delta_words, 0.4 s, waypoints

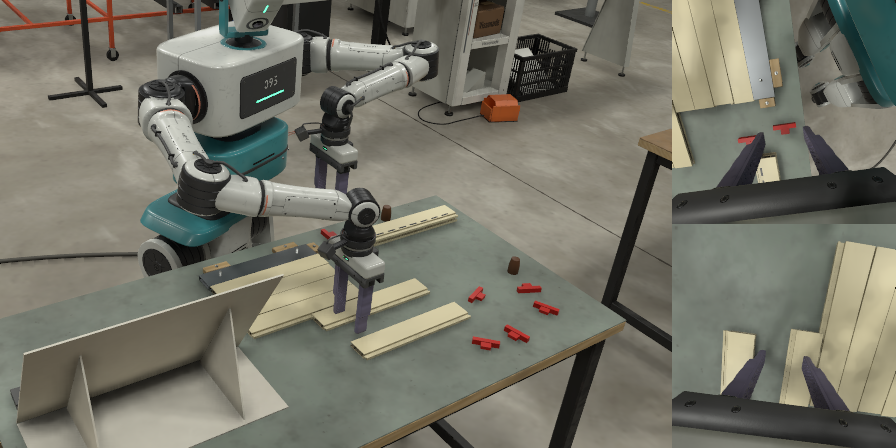R 108 982 1304, 1 100 0, -57 0 82, 65. L 56 908 1642, 0 100 0, -57 0 82, 68. Base. Camera 1006, 4 50 86, 100 -8 0

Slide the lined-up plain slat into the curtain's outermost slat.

R left 80 down 3 near 54 tipaway 0 L right 0 tipaway 0 B500500500
